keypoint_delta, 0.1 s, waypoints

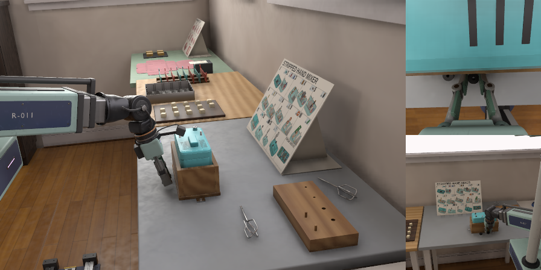R -135 533 1052, 29 96 4, 15 0 -99, 22. Base. Camera 562, -2 36 93, 100 5 0

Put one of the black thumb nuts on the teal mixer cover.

R500400496498500498502500518 B500500500
